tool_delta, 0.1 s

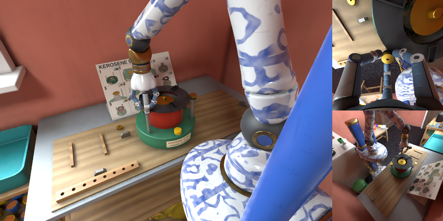R -87 378 552, 0 100 0, 95 0 -33, 29, tips 0 -23 146, 19 10 146, -20 10 147. Base. Camera 1366, -2 58 81, 100 3 0

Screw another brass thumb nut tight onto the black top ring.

R500500500500500498510t500495500i505503500m496503500 B500500500
